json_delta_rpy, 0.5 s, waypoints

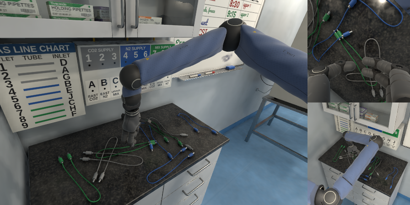R 828 -189 107, 11 -15 -98, -33 93 -18, 15, tips 0 -20 159, 15 18 160, -15 18 160. Base. Camera 412 259 644, 50 -73 -47, -80 -59 7

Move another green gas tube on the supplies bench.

{"arm": {"position": {"x": -16.1, "y": 200.7, "z": 9.2}, "rotation": {"roll": 6.9, "pitch": 4.9, "yaw": -25.4}, "thumb": {"thumb_x": 0.0, "thumb_y": -0.6, "thumb_z": -0.4}, "index": {"index_x": 0.0, "index_y": -0.2, "index_z": -0.1}, "middle": {"middle_x": 0.0, "middle_y": -0.2, "middle_z": -0.1}}, "base": {"forward": 0.1, "left": 0.0, "turn_left": 0.0}}
